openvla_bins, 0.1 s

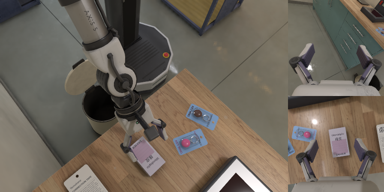R 12 131 577, 32 78 55, -82 51 -25, 84. L 603 -443 831, 11 99 -9, -92 6 -40, 96. Camera 1593, 6 -41 -91

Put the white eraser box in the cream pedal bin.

128 129 129 128 127 127 223 128 128 128 128 128 128 255
